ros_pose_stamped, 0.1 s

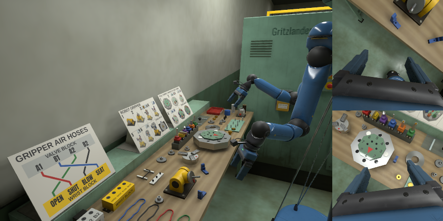R 635 36 1091, 42 43 -80, 81 -57 12, 94. L 240 680 968, 31 22 -93, 68 -73 6, 94. Base. Camera -185 1546 1542, 68 -67 -29, -70 -71 -3
right_pose: {position: {x: 0.6346, y: 0.0361, z: 1.0912}, orientation: {x: -0.834, y: -0.453, z: -0.301, w: 0.094}}
right_gripper: {position: 0.0940}
left_pose: {position: {x: 0.2404, y: 0.6805, z: 0.9677}, orientation: {x: -0.912, y: -0.363, z: -0.186, w: 0.044}}
left_gripper: {position: 0.0940}
base: {forward: 0.0000, left: 0.0000, turn_left: 0.000}

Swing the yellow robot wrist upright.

right_pose: {position: {x: 0.6346, y: 0.0367, z: 1.0914}, orientation: {x: -0.834, y: -0.453, z: -0.301, w: 0.093}}
left_pose: {position: {x: 0.2732, y: 0.6938, z: 0.9420}, orientation: {x: -0.921, y: -0.244, z: -0.304, w: 0.020}}
left_gripper: {position: 0.0540}
